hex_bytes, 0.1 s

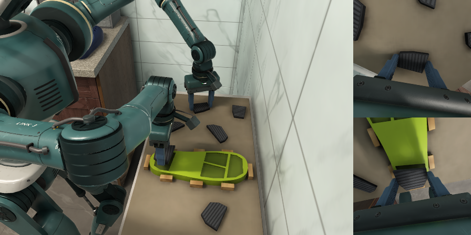R -40 605 577, 0 100 1, -15 1 -99, 65. L 83 649 845, 1 100 0, -97 1 -25, 59. Base. Camera 683, 0 64 77, 100 1 0

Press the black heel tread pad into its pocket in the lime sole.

7FF80085080080080078B800800800800800800858800800800
